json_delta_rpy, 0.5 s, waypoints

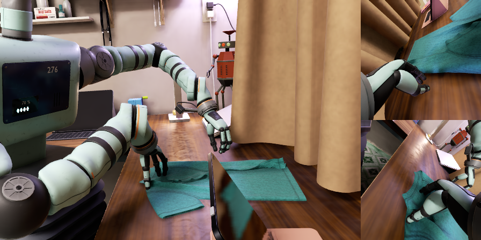R 342 131 764, 0 1 -100, -5 100 1, 68, tips 11 3 106, 17 81 107, 2 85 105. L 455 335 790, 0 0 -100, -91 42 0, 13, tips 13 -27 105, 18 -52 105, 3 -51 106. Base. Camera 729 -503 1074, -42 88 -21, 91 42 -6

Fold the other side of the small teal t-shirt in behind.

{"right": {"position": {"x": -13.7, "y": -15.2, "z": -3.0}, "rotation": {"roll": -0.6, "pitch": 0.3, "yaw": 0.9}, "grip": 0.91, "thumb": {"thumb_x": 1.3, "thumb_y": -4.6, "thumb_z": -0.9}, "index": {"index_x": 0.0, "index_y": 2.0, "index_z": -0.5}, "middle": {"middle_x": 1.2, "middle_y": -1.0, "middle_z": 0.2}}, "left": {"position": {"x": 0.4, "y": 0.0, "z": -0.1}, "grip": 0.15, "index": {"index_x": 0.0, "index_y": 0.4, "index_z": -0.5}, "middle": {"middle_x": 0.0, "middle_y": 0.1, "middle_z": 0.0}}}
